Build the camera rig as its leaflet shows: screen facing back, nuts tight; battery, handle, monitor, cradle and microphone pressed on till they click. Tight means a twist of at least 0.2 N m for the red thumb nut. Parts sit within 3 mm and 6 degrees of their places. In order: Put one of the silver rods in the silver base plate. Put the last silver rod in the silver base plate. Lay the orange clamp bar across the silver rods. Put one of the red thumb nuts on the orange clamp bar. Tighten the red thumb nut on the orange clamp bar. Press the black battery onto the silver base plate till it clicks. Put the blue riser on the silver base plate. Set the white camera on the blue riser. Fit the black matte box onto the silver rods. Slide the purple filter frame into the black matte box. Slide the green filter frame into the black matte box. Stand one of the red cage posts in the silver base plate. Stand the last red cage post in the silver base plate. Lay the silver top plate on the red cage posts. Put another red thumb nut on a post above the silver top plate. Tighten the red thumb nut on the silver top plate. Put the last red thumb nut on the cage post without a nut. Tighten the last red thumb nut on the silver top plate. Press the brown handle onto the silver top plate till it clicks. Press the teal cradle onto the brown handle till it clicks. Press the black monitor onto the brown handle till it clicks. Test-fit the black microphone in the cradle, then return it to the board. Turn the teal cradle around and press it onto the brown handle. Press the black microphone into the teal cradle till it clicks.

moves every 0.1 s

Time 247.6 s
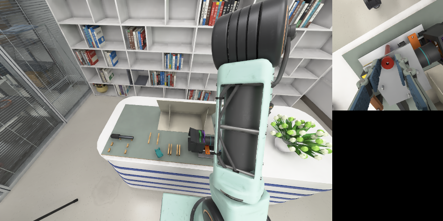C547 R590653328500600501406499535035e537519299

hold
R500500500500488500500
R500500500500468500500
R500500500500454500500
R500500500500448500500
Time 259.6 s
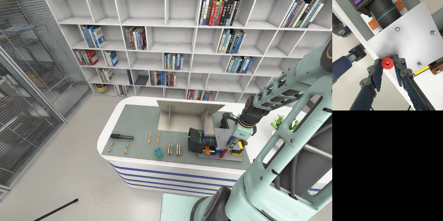C547 R589654328500600500552501586024e568514280

R500500499500551500500
R500500499500551500500
R500500499500551500500
R500500499500551500500
R500500499500550500500
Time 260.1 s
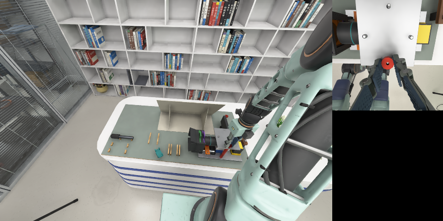C547 R590654328499600500600501508024e562514283

R500500499500551500500
R500500499500551500500
R500500499500550500500
R500500499500551500500
R500500499500550500500
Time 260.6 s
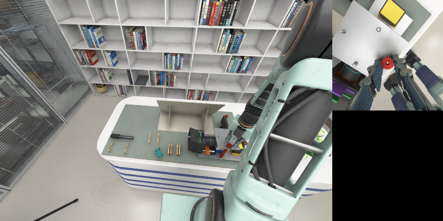C547 R590654328500600500563500423024e557514286

R500500499500550500500
R499500499500550500500
R499500499500549500500
R499500499500550500500
R499500500500550500500
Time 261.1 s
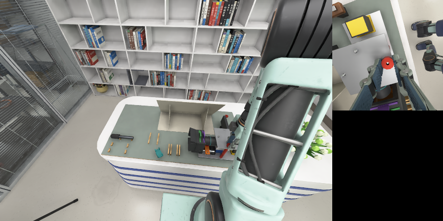C547 R590654328500600500473500404024e551515290

R499500500500550500500
R499500500500547500500
R499500500500547500500
R499500500500546500500
R500500500500546500500
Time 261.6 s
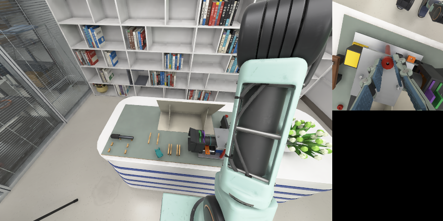C547 R589654328500600500408500460024e544517295

R500500500500547500500
R500500500500544500500
R500500500500528500500
hold
hold
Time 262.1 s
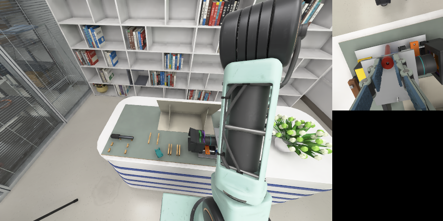C547 R590654328499600500400499509025e539519298

hold
R500500500500501500515
R500500500500501500511
hold
hold
R500495499
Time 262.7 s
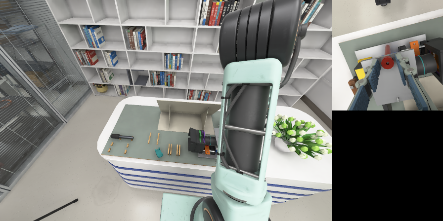C547 R590654328500600500400499509036e539519298

R500487498500499500500
R501484501501492500500
R503489507502480499500
R508493517502471498500
R512495529502469498500
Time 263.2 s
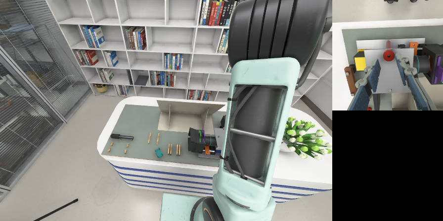C546 R591648331501600503402501483036e540516293

R516497538502470498503
R519498545502472498500
R521499547502476498500
R521499548502479498500
R520500547502478498500
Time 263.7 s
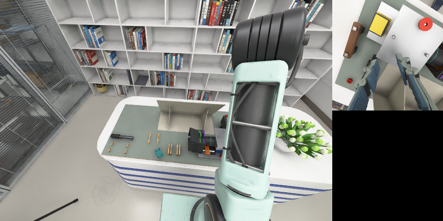C547 R602647355502600506422505438039e548524304

R520500547502473497500
R521500547503470496500
R521500547503469496500
R520501547503468496503
R520502546502467495500
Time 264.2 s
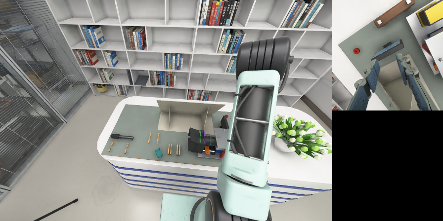C546 R613647381503599511468511406040e559536315

R519505543502468494500
R517509540503468494500
R515513535502469494500
R515517533502468494500
R512522529502468494500
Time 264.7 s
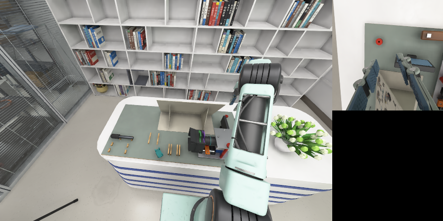C547 R622652401505599515529513405042e571554323

R511526524502468493503
R508529520502469492500
R507534517502468492500
R505538513501469492500
R504539508501471492500
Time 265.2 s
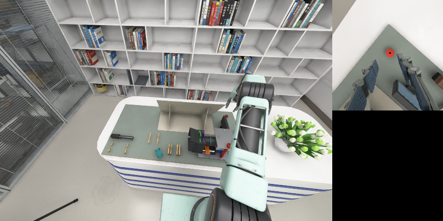C547 R627670412508598521580506440045e578572327

R502533505501476494500
R501525502501483495500
R500514501501491497500
R499506500
hold
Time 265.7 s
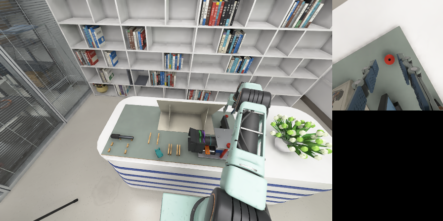C547 R627681413509597524593500464045e580578327

hold
hold
R501505500
R501512500
R501517499
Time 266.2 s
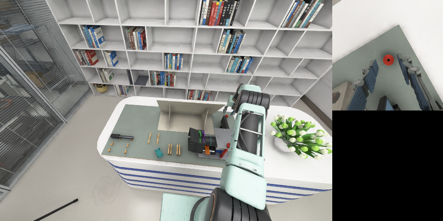C547 R628685413509597524593500464045e581580327

R501518500
R501517500
R500513500
hold
R500501500
